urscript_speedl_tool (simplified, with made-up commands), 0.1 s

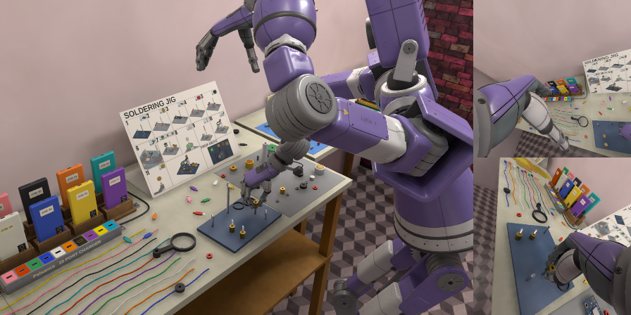R 81 823 1088, 0 100 1, -100 0 -9, 8, tips 16 34 124, 24 57 125, 6 57 125, -10 42 57. L -7 336 948, 0 100 0, 98 0 -19, 96, tips 15 12 123, 21 -106 124, 4 -106 125, -13 -107 122. Base. Camera 877, 1 52 85, 100 -3 0

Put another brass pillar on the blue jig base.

right: speedl(in_tool([-0.005, 0.000, 0.024, 0.00, 0.00, 0.00]), a=5)
right: rq_move(255)
right: set_thumb([0.000, 0.000, 0.000])
right: set_index([0.000, 0.000, 0.000])
right: set_middle([0.000, 0.000, 0.000])
right: set_ring([0.000, 0.000, 0.000])
left: speedl(in_tool([0.000, 0.000, 0.000, 0.00, 0.00, 0.00]), a=5)
left: rq_move(0)
left: set_thumb([0.000, 0.000, 0.000])
left: set_index([0.000, 0.000, 0.000])
left: set_middle([0.000, 0.000, 0.000])
left: set_ring([0.000, 0.000, 0.000])
set_base([0.000, 0.000, 0.00])
